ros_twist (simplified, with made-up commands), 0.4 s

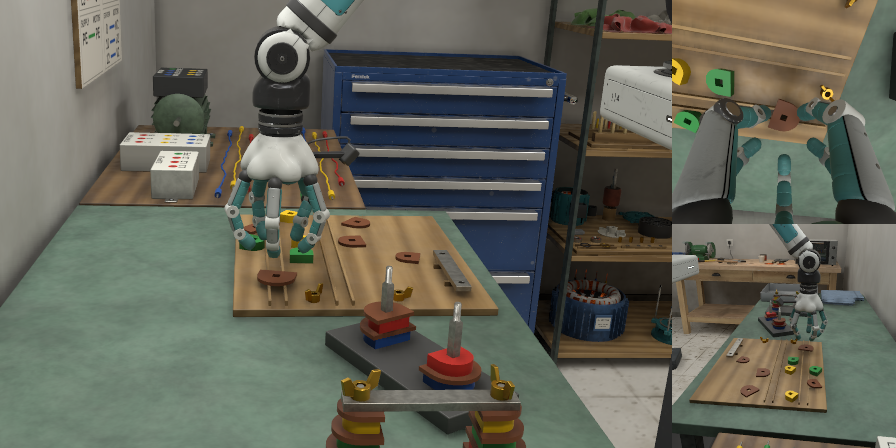R 645 -7 82, 0 0 -100, 69 72 0, 61, tips 0 -38 147, 37 -12 147, 23 31 147, -23 32 146, -37 -12 147. Base. Camera 671 1071 451, -9 -95 -31, -100 9 4

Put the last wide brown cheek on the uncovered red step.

twist: {linear: {x: 0.001, y: 0.002, z: -0.043}, angular: {x: 0.00, y: 0.00, z: -0.02}}
gripper: {position: 0.061}
thumb: {thumb_x: 0.000, thumb_y: 0.000, thumb_z: 0.000}
index: {index_x: 0.000, index_y: 0.000, index_z: 0.000}
middle: {middle_x: 0.000, middle_y: 0.000, middle_z: 0.000}
ring: {ring_x: 0.000, ring_y: 0.000, ring_z: 0.000}
little: {little_x: 0.000, little_y: 0.000, little_z: 0.000}
cmd_vel: {linear: {x: 0.000, y: 0.000}, angular: {z: 0.000}}
